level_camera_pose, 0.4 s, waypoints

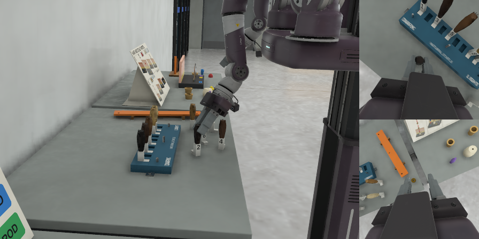R 209 238 1662, -59 79 20, 32 0 95, 46. L 76 381 1146, -52 80 -29, -47 1 88, 22. Base. Camera 474, 1 29 96, 100 -3 0
R552560665441579520532500595046 L519595536448580471453501588022 B500500500

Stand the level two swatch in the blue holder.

L513582536442581489483501599012
